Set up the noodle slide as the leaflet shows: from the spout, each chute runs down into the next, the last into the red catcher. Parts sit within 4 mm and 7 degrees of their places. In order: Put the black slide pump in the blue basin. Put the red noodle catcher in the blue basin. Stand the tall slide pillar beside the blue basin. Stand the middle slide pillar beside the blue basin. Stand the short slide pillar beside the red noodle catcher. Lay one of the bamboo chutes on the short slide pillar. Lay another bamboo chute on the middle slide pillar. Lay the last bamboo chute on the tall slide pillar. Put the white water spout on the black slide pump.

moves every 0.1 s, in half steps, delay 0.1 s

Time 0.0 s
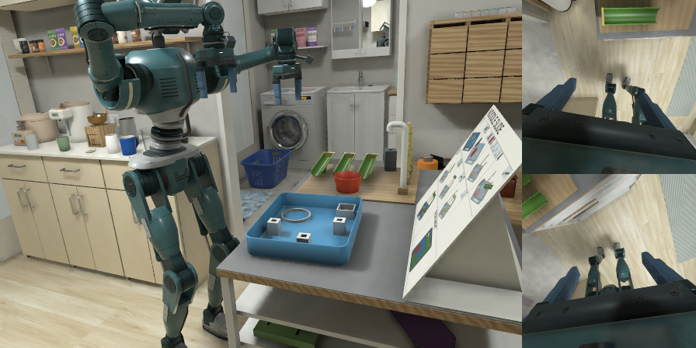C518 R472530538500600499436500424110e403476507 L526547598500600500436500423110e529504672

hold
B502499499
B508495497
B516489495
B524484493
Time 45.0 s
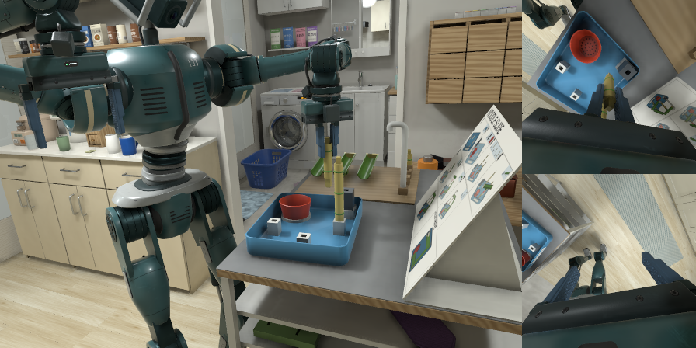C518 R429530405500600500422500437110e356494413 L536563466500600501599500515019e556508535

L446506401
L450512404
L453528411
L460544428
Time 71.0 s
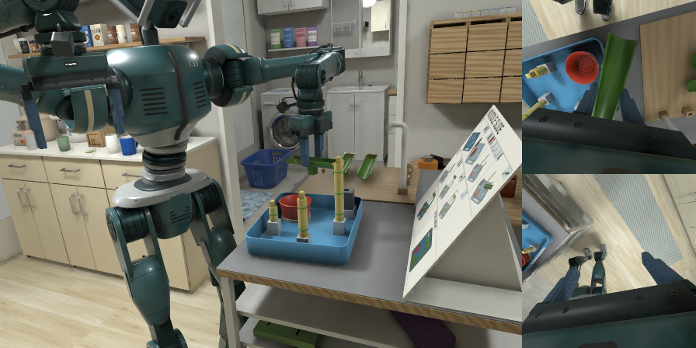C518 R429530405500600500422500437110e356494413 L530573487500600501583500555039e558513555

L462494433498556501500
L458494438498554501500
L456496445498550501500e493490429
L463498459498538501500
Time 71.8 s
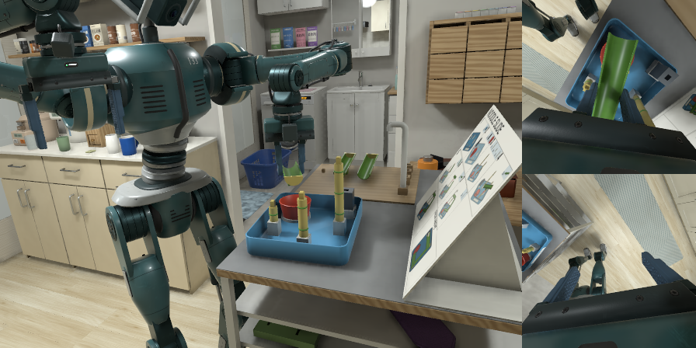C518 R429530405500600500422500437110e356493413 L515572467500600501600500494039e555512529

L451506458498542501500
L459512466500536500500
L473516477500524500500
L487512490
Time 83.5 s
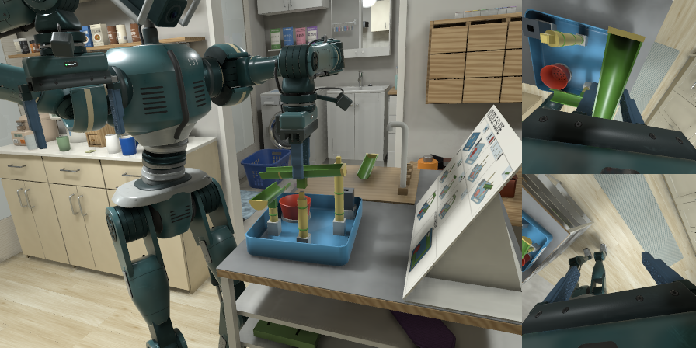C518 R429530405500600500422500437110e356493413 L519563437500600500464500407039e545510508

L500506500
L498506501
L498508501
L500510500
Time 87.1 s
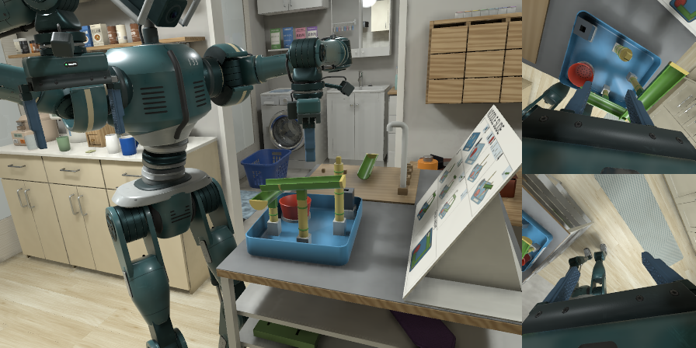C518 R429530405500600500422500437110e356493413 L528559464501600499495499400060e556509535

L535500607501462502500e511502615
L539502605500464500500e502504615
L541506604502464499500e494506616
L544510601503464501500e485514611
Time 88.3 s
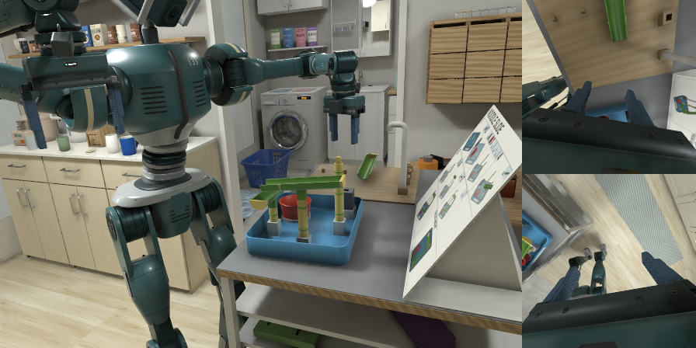C518 R429530405500600500422500437110e356493413 L562570525500600500569500428060e542518598

L568536582502466499500
L566538582500466500500
L566540581500466500500e474508526
Re502502499 L560546574502470499500e483510516
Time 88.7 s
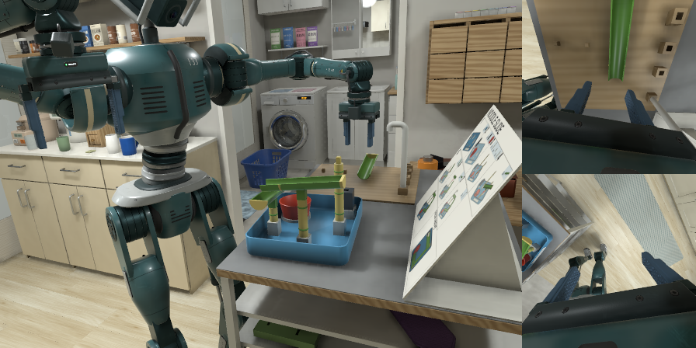C518 R429530405500600500422500437110e356493413 L579580544499600500587501450060e536519605

L548548560502474499500
L530542535499484498500
L512532519
L505514507501498497500
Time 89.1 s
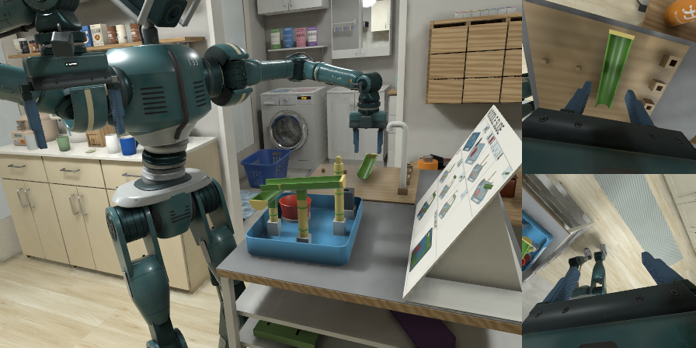C518 R429530405500600500422500437110e356493413 L584587551499600500591500459060e535519606

hold
L500500500500500500500
hold
hold
L499510498
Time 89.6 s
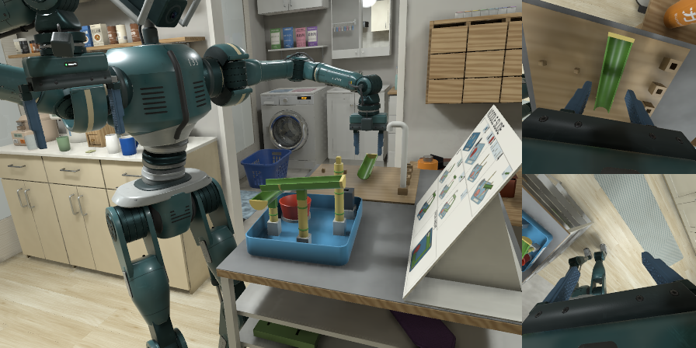C518 R429530405500600500422500437110e356493413 L584588551500600500591500459060e535519606

L499524498
L500538500
L500546500
L498540501
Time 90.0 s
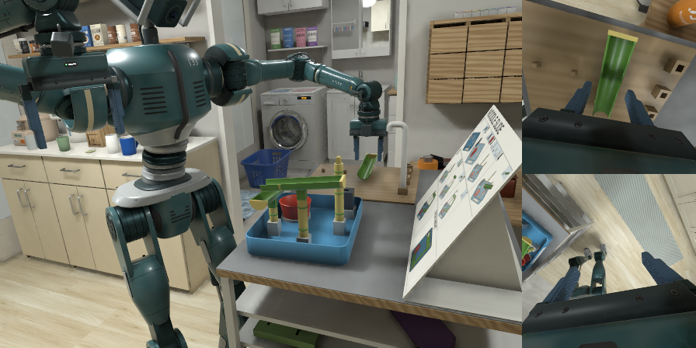C518 R429530405500600500422500437110e356493413 L584597551500600500591500459060e536519605

L500526500
L500512500
hold
hold
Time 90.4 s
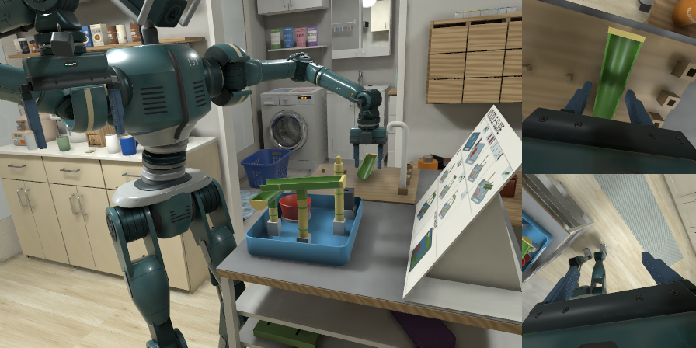C518 R429530405500600500422500437110e356493413 L584599551500600500591500459060e537519604

L500500500500500500460
L500500500500500500460
L500500500500500500460
L500500500500500500460
L500500500500500500460
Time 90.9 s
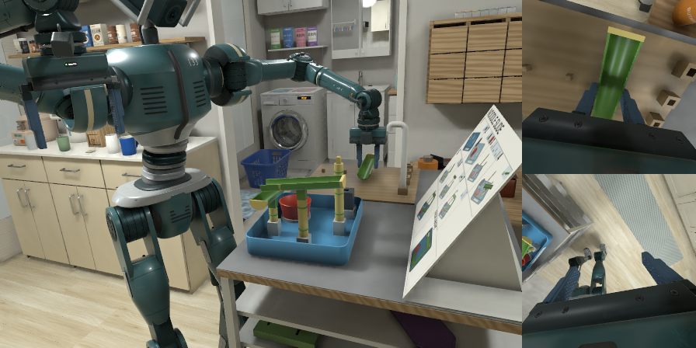C518 R429530405500600500422500437110e356493413 L584599551500600500591500459039e537519604

hold
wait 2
L500492500
L500484500
L500472500
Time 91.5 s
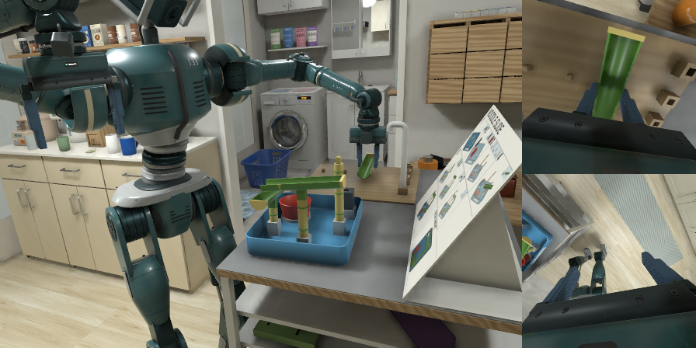C518 R429530405500600500422500437110e356493413 L584597551500600500591500459039e536519604

L498466496
L491464484
L481464467
L467462444500498500500
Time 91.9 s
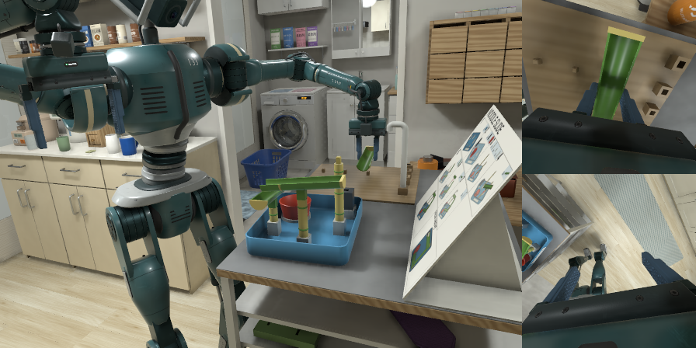C518 R429530405500600500422500437110e356493413 L582590548500600500591500459039e536519605

L457458425
L451458417
L448460416498498501500
L448460416
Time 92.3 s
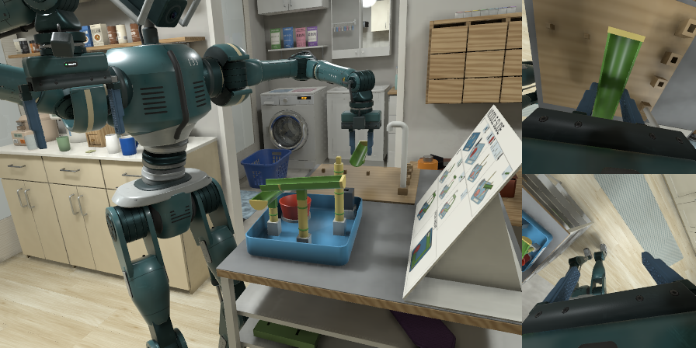C518 R429530405500600500422500437110e356493413 L572581531500600500592500460039e540518600

L450460415
L450460415
Re502500499 L448462416500498500500e538486438
L447460414e540482430
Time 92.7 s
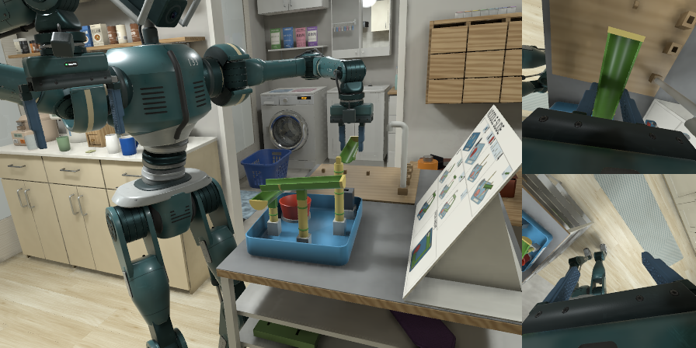C518 R429530405500600500422500437110e356493413 L560572513500600500592500461039e548517588

L449460413498498501500e535478426
L450462415
L454460413
L457460410501498502500
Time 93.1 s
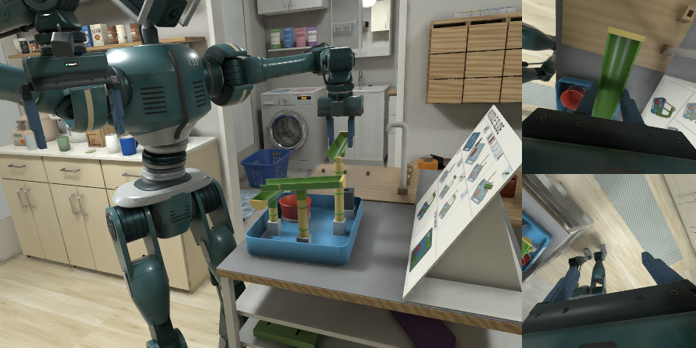C518 R429530405500600500422500437110e356494413 L548562493500600500593500462039e555512570

L463460409
L469460409
L476462410
L486470423497498499500
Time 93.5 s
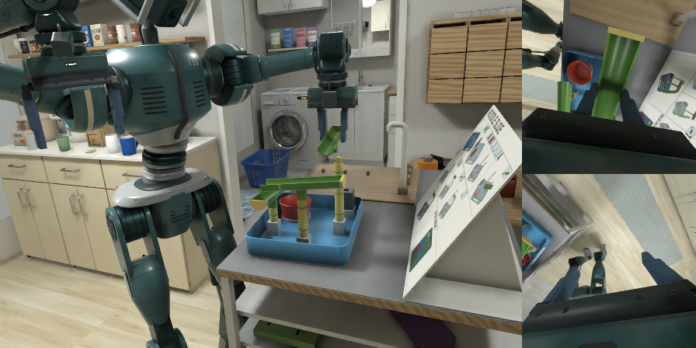C518 R429530405500600500422500437110e356494413 L542555476500600501593500463039e557508549

L493478440e495480443
L501484456
L502486460500500500500
L502484449
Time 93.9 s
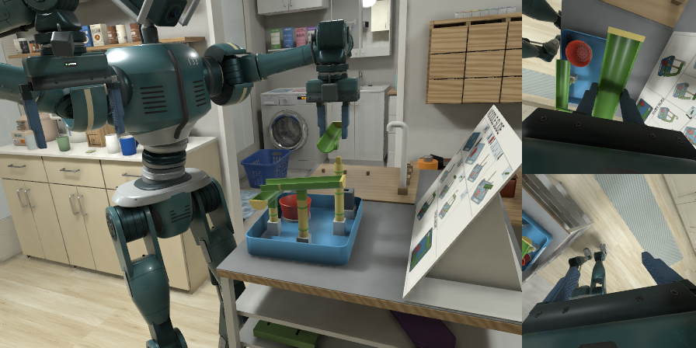C518 R429530405500600500422500437110e356493413 L541550464500600500593500464039e556504538

L503484436
L502492445
L501504462
L501506482
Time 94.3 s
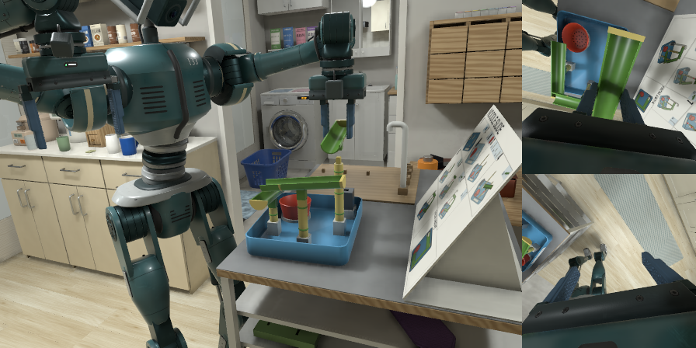C518 R429530405500600500422500437110e356493413 L541549454500600500593500464039e553503528

hold
hold
L501500502500498500500
hold
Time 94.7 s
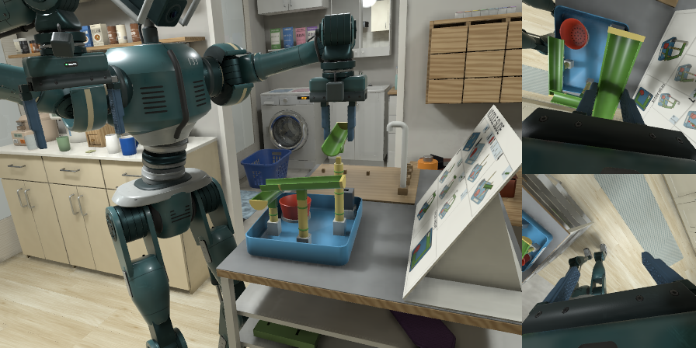C518 R429530405500600500422500437110e356493413 L541549453500600500593500464039e553504527

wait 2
L500502500
L500504500
L500508500
L498508501
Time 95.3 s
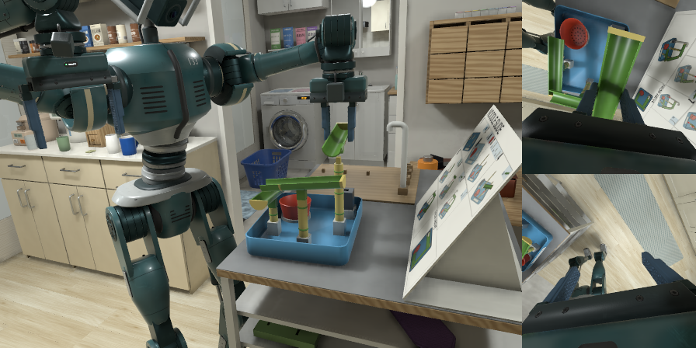C518 R429530405500600500422500437110e356493413 L542550453500600500593500465039e553504527

L498508501
L500510500
L500510500
L499510498
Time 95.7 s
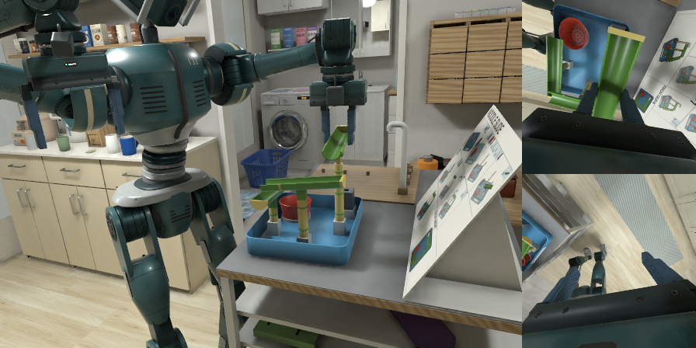C518 R429530405500600500422500437110e356493413 L542552453500600500594500465039e553505527

L500510500
L500510500
L500510500
L498510501
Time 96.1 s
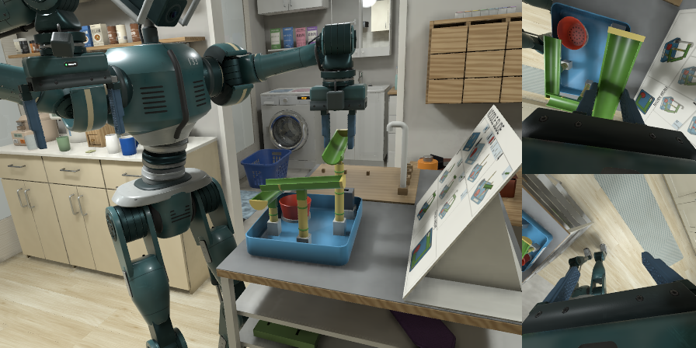C518 R429530405500600500422500437110e356493413 L542554453500600500594500465039e554506527

L498510501
L500508500
L502506499
hold
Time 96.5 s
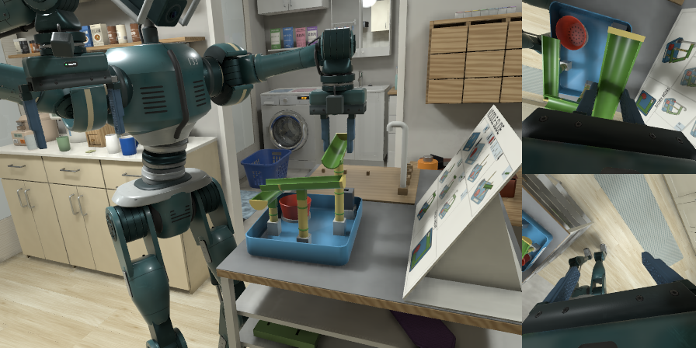C518 R429530405500600500422500437110e356493413 L541556453500600500593500465039e554507527

hold
L500500500
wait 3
L502500499500500500512
hold
hold
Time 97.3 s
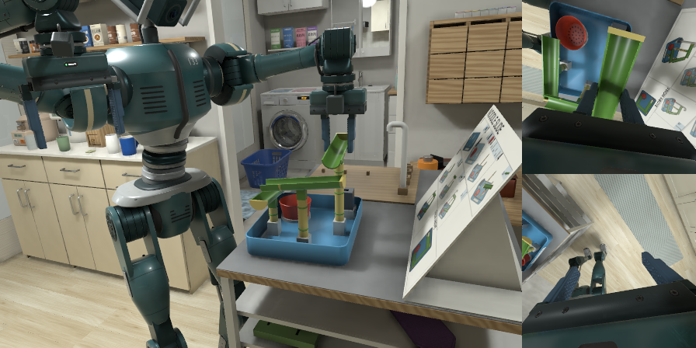C518 R429530405500600500422500437110e356493413 L542556453500600500594500465051e554507527

hold
hold
L498494501
L498486501
L500474500
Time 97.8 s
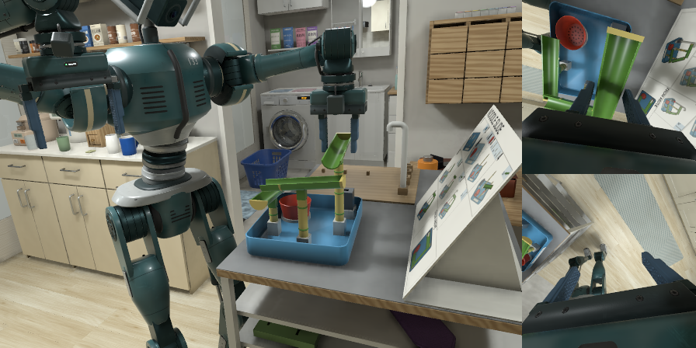C518 R429530405500600500422500437110e356493413 L541555453500600500593500464051e554506527

L502464499
L508466508500494500500
L519476518502486499485
L533486531504476498500
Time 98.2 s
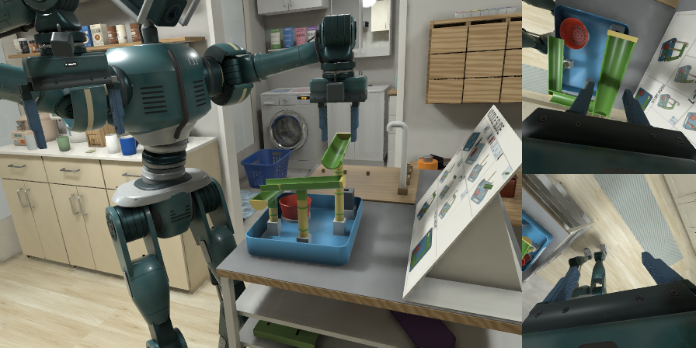C518 R429530405500600500422500437110e356493413 L542549454500600500595500467051e554503529

L542492543506468499500
L547498547508464499500
L547500549508462499500
L547500549506462499500
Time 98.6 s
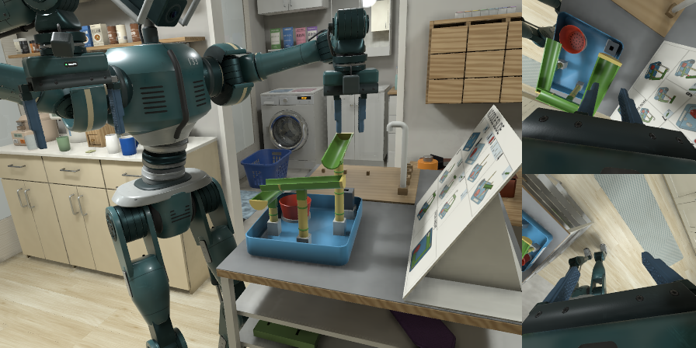C518 R429530405500600500422500437110e356493413 L552547463500600505600500490036e555503536

L547500549506462499500
L547502549507462501500
L547502547507462501500
L547502547507462501500
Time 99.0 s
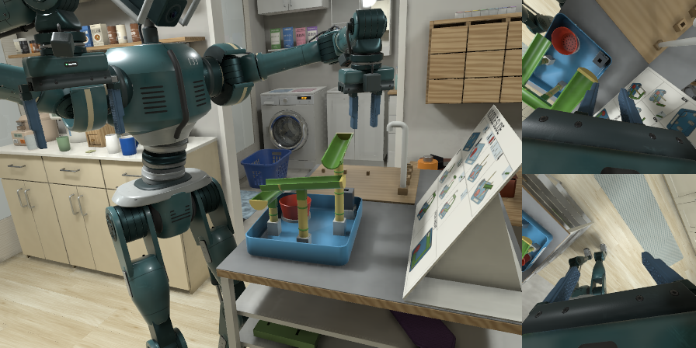C518 R429530405500600500422500437110e356493413 L562547473498600509598501519036e557504543

L547500547507462501500e501496523
L547500547507462501500
L547500547507464501500
L544502546506464504500
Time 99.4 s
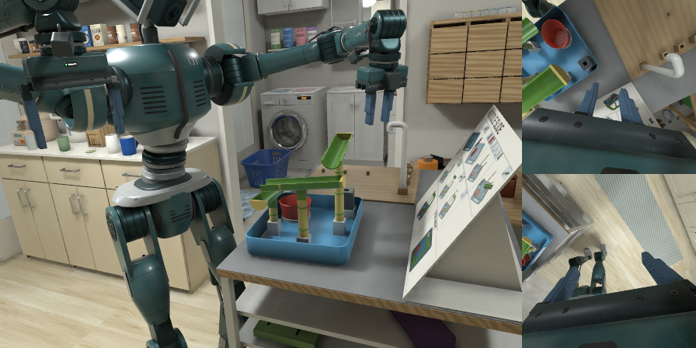C518 R429530405500600500422500437110e356493413 L573547485493599513587500549036e557504549

L545502548506462504500
L545502548506462504500
L546500545506464504500
L546500545506462504500
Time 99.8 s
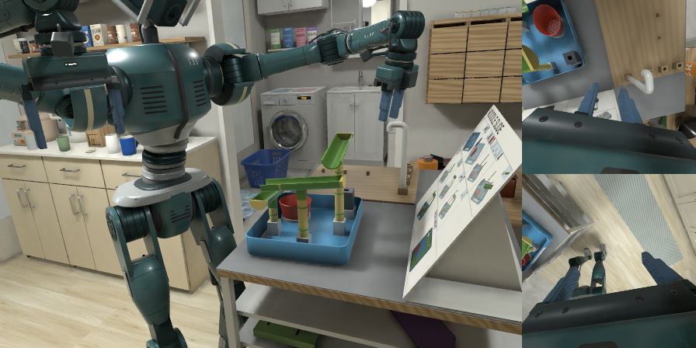C518 R429530405500600500422500437110e356493413 L582547493486598514572500569036e557505553

L544502546506462504500
L543506544503464503500
L542508541503466503500
L532512534502474504500
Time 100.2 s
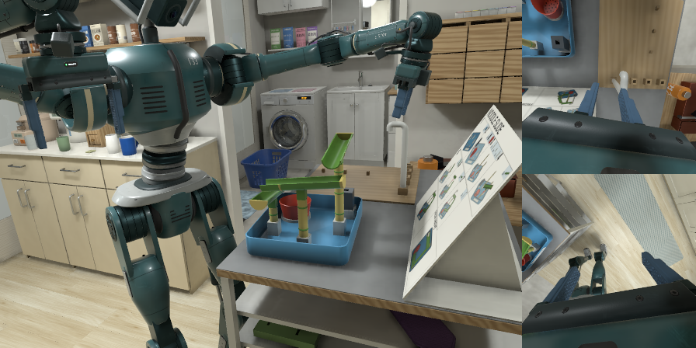C518 R429530405500600500422500437110e356493413 L593548504479597512548500588036e557507554

L520516522501482502500
L511512510
L503504503502498499500
L500500500
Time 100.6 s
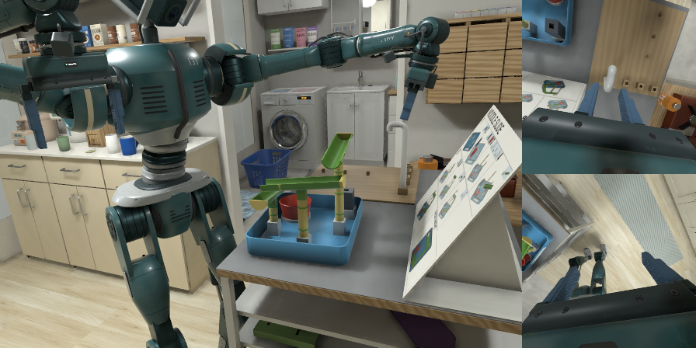C518 R429530405500600500422500437110e356493413 L596551507477597510541500591036e557508555

L500500500500500500500
hold
L498508501
L494518501499500503500
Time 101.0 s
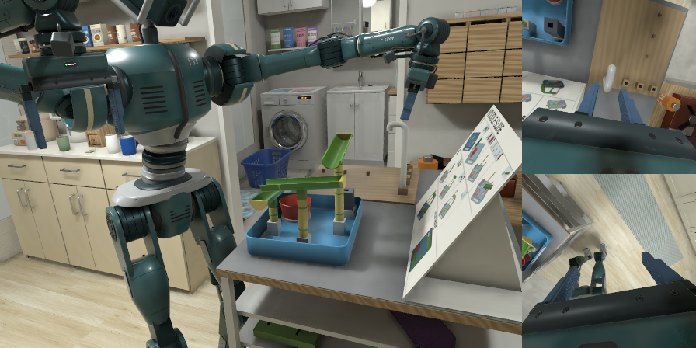C518 R429530405500600500422500437110e356493413 L596551507477597510541500591036e557508555

L494532501
L497544499
L499540498
L500530500
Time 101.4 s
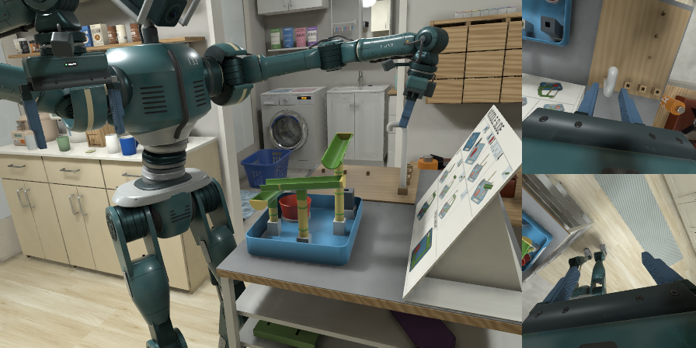C518 R429530405500600500422500437110e356493413 L595559506476596510541501591036e558511556

hold
L500506500
L500500500499500498464
L500500500
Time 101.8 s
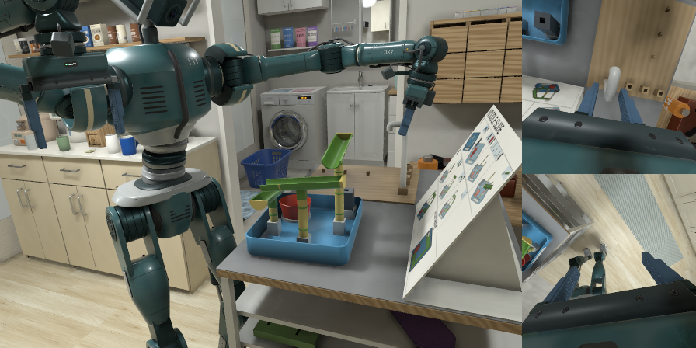C518 R429530405500600500422500437110e356493413 L595561506476596510541501591036e558512557

hold
hold
hold
hold
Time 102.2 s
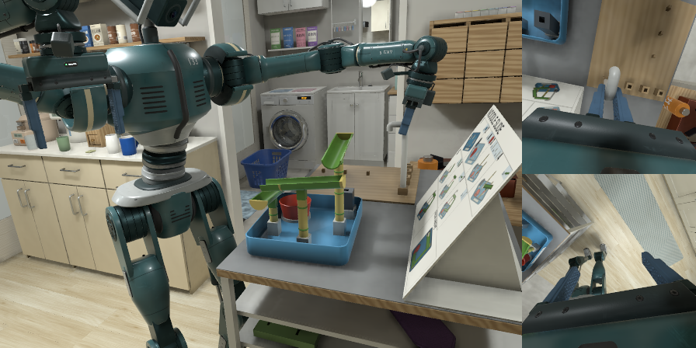C518 R429530405500600500422500437110e356493413 L595561507476597510541501591015e558512557

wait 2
L500490500
L500480500
L500468500
L499462498500498500500e498480496
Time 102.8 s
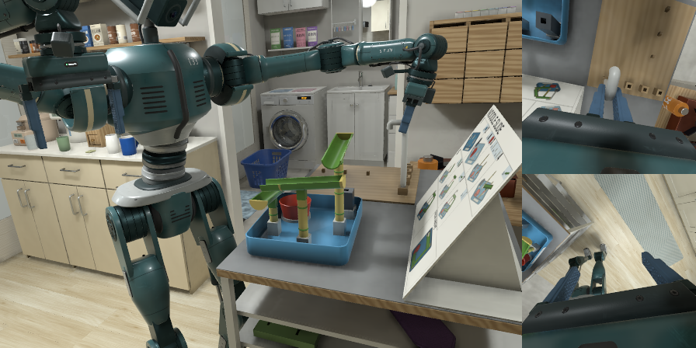C518 R429530405500600500422500437110e356493413 L595558507476597510541501591015e557510557

L493466494500492500500
L484474487500484500500
L473480483501474502500
L466482478501466502500
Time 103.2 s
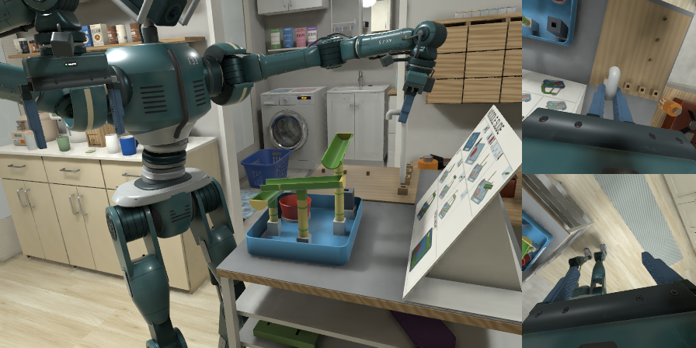C518 R429530405500600500422500437110e356493413 L593552505476597508533501594015e557508557

L465486476500464500500
L465488474500464500500
L462488473500462500500
L463488475500462500500
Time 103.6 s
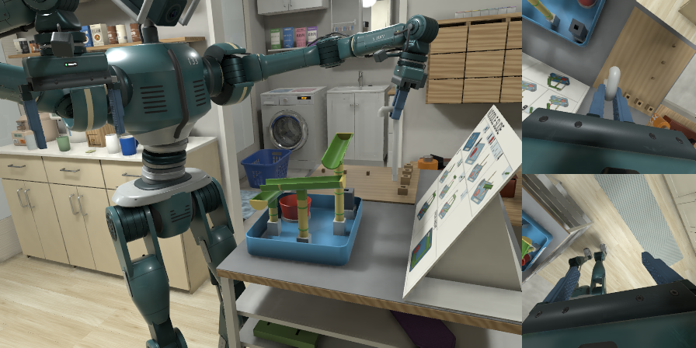C518 R429530405500600500422500437110e356493413 L584548499474597501503500600015e557507561

L465488474500462500500
L465490474498464501500
L465490474500462500500
L465488476500462500500
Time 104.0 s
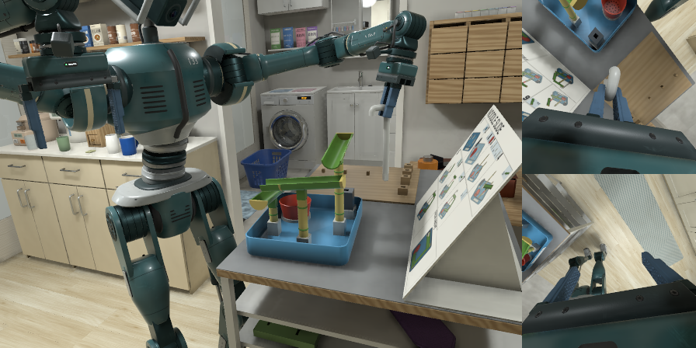C518 R429530405500600500422500437110e356493413 L576546494475597493476500597015e556507564

L465488474500462500500
L465488474501464502500
L465488474499464503500e497492508
L465490476498464501500e497490508
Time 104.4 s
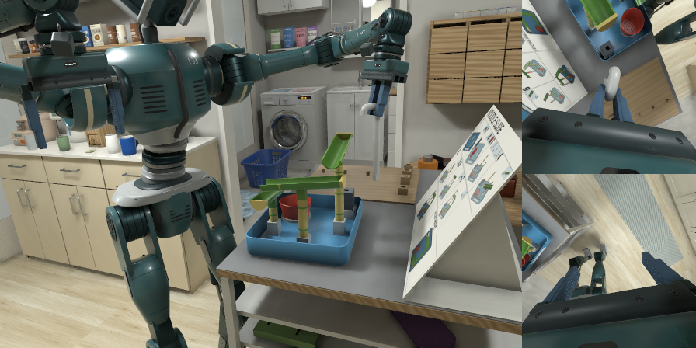C518 R429530405500600500422500437110e356493413 L568544488477596487450500587015e556506565

L465490476500462500500
L465488476500462500500
L465488474500462500500
L465488474500462500500
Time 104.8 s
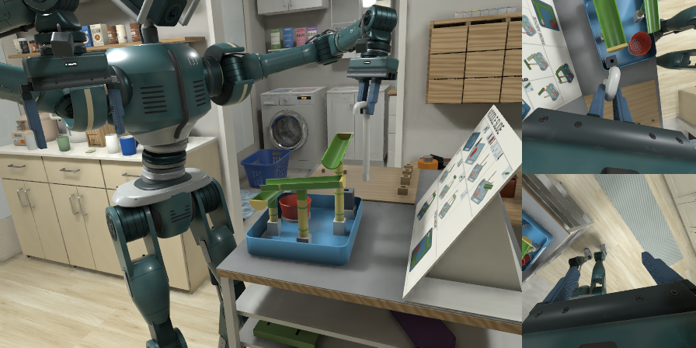C518 R429530405500600500422500437110e356493413 L561541483482597481428500569015e555505566

L465490476500464500500
L467490475500464500500
L468494477499464503500
L471498478499468503500
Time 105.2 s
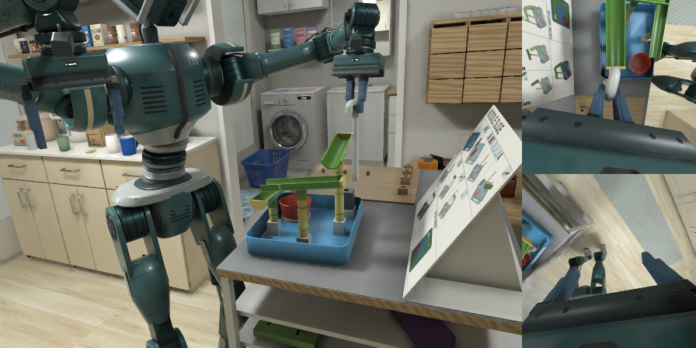C518 R429530405500600500422500437110e356493413 L554540479487597477414500551015e555503564

L478506484500476500500
L485510491500486500500
L492508497500492500500
hold
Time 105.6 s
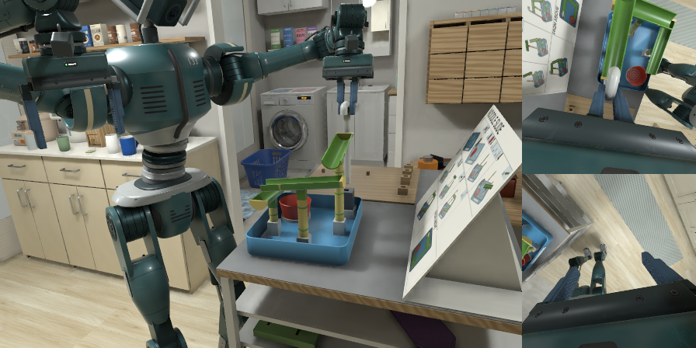C518 R429530405500600500422500437110e356493413 L550541476490596475407500536015e556503563

hold
hold
L500506496
L499512494
L498510494
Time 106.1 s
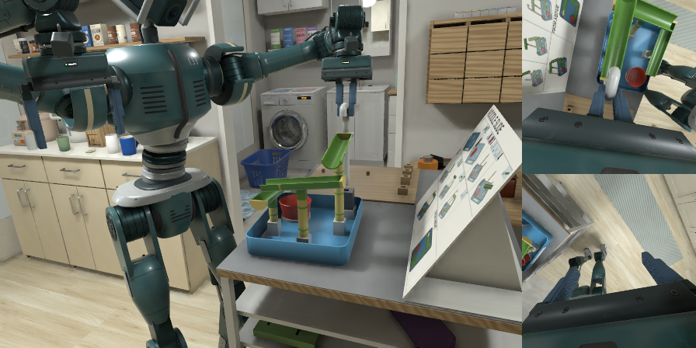C518 R429530405500600500422500437110e356493413 L550542475491596475407500536015e556503563

L499504498
hold
hold
L498500501
L498502501
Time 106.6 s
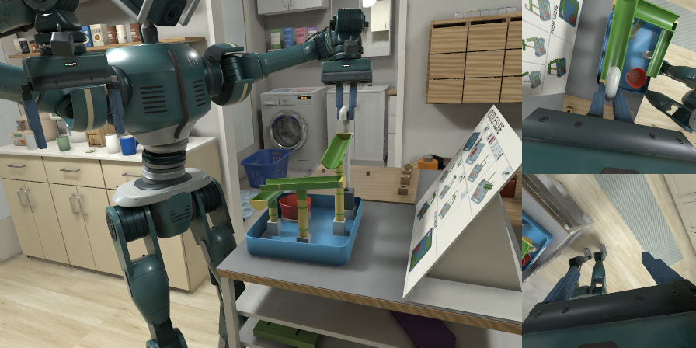C518 R429530405500600500422500437110e356493413 L550543475491596475407500536015e556503563

hold
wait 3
L499500498
L499504498
L499508498
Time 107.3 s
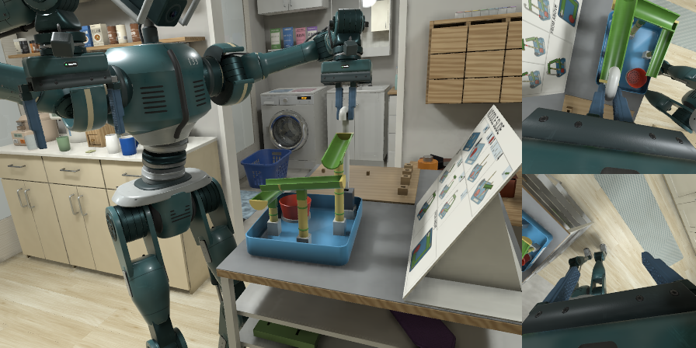C518 R429530405500600500422500437110e356493413 L549543475491596475407500536015e556503563

L498512501
L498512501
L500512500
L500512500e499496503
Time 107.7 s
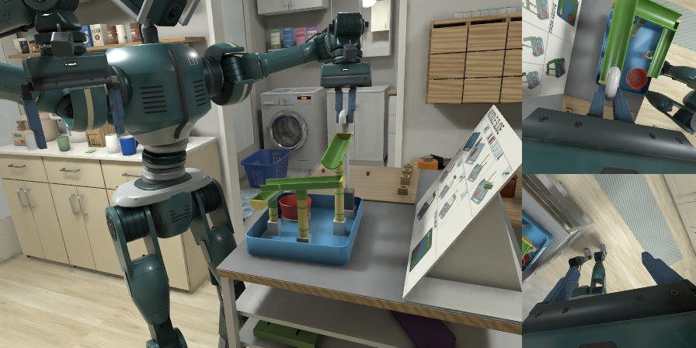C518 R429530405500600500422500437110e356493413 L549545475491596475407501536015e556504563

L501510502
L498510501
L498512501
L500512500
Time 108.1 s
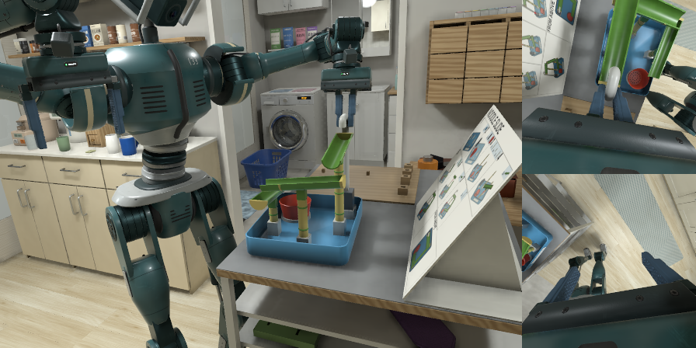C518 R429530405500600500422500437110e356493413 L549548475491596475407501536015e556504563

L500508500501500502500
hold
hold
L500502500500500500512
hold
